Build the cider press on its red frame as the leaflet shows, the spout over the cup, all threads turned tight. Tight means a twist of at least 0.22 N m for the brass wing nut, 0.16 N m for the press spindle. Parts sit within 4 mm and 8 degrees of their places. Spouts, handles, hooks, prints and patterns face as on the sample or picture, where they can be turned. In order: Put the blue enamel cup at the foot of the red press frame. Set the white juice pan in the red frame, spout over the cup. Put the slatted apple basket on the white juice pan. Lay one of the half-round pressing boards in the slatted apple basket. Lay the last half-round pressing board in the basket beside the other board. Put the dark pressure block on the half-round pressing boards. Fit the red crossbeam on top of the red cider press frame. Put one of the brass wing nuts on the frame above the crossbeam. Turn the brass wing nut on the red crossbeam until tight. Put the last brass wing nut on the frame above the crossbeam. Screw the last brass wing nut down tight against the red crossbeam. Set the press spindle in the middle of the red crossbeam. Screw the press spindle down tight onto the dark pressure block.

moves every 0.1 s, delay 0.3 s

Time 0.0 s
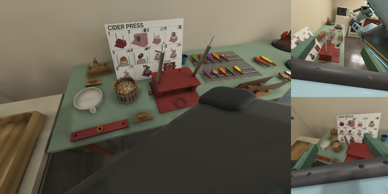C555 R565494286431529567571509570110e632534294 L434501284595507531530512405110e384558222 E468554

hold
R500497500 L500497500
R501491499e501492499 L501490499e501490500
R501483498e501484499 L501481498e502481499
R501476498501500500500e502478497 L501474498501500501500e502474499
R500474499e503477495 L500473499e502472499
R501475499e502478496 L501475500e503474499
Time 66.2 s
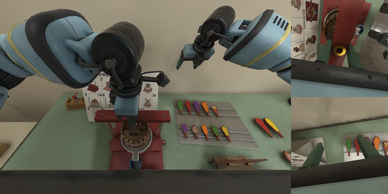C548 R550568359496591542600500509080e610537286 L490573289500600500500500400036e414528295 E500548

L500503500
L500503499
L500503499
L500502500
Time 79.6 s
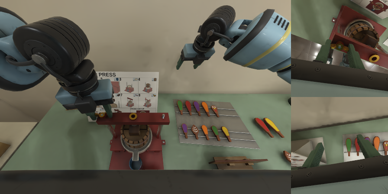C548 R550568358496591542600500509080e610537286 L465571288500600500598500519040e389526282 E500548

L500500500500548500500
L500500500499548500500e501506502
L500500500499542500510
L500500500500526500507
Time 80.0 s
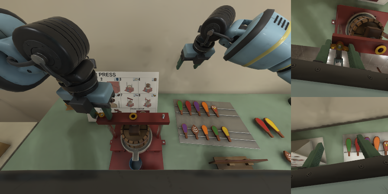C548 R550568358496591542600500509080e610537286 L465571288500600500596500473040e390529283 E500548

hold
hold
hold
hold
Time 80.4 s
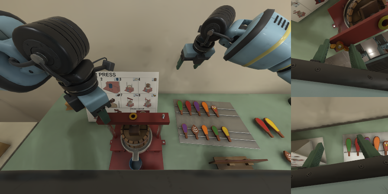C548 R550568358496591542600500509080e610537286 L465571288500600500572500431047e390531283 E500548

L494498494
L488496490
L481496496
L478498507500501500500
L479500516
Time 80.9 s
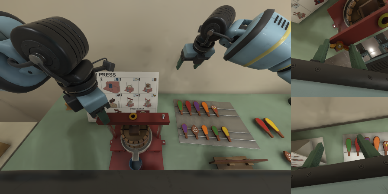C548 R550568358496591542600500509080e610537286 L463570287500600500572500431047e387530281 E500548

L485501522
L499500525500501500500
L512500524
L522500517
